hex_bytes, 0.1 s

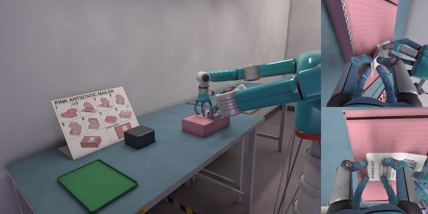R 238 395 1237, -1 100 0, -10 0 -100, 44, tips 0 -28 123, 30 0 123, 0 29 123, -27 0 122. L 292 382 1167, -45 67 59, -85 -52 -7, 21, tips 0 15 123, 16 0 123, 0 -19 124, -15 0 122. Base. Camera 1282, -1 27 96, 100 5 0

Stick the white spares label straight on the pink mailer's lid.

800800800800800800A068008008008008008008008008008008008008187E375E800800800D2F800800800800800800800800800800800800800800800
